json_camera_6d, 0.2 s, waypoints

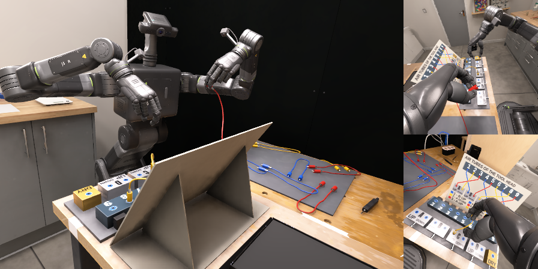R -162 -49 749, 7 86 51, 82 25 -52, 27, tips 15 26 124, 24 68 126, 6 68 125, -10 40 66, -22 39 59. L 32 -189 902, -52 74 42, 38 -23 89, 8, tips 15 -36 124, 24 -60 125, 6 -59 125, -10 -42 56, -22 -42 50. Base. Camera 1292, 8 -95 -32
{"right": {"position": [-0.162, -0.049, 0.749], "rotation": [0.575, -0.453, 0.681, 0.815, 0.247, -0.524], "gripper": 0.027, "thumb": [0.015, 0.026, 0.124], "index": [0.024, 0.068, 0.126], "middle": [0.006, 0.068, 0.125], "ring": [-0.010, 0.040, 0.066], "little": [-0.022, 0.039, 0.059]}, "left": {"position": [0.032, -0.189, 0.902], "rotation": [-0.763, -0.626, 0.161, 0.381, -0.234, 0.895], "gripper": 0.008, "thumb": [0.015, -0.036, 0.124], "index": [0.024, -0.060, 0.125], "middle": [0.006, -0.059, 0.125], "ring": [-0.010, -0.042, 0.056], "little": [-0.022, -0.042, 0.050]}, "base": [0.000, 0.000, 0.000]}

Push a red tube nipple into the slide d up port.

{"right": {"position": [-0.162, -0.049, 0.748], "rotation": [0.575, -0.452, 0.682, 0.815, 0.246, -0.524], "gripper": 0.028, "thumb": [0.015, 0.025, 0.124], "index": [0.024, 0.068, 0.125], "middle": [0.006, 0.069, 0.125], "ring": [-0.010, 0.040, 0.066], "little": [-0.021, 0.039, 0.059]}, "left": {"position": [0.026, -0.212, 0.890], "rotation": [-0.767, -0.638, 0.071, 0.309, -0.270, 0.912], "gripper": 0.000, "thumb": [0.016, -0.048, 0.120], "index": [0.023, -0.054, 0.123], "middle": [0.006, -0.053, 0.122], "ring": [-0.011, -0.042, 0.057], "little": [-0.022, -0.042, 0.050]}, "base": [0.000, 0.000, 0.000]}
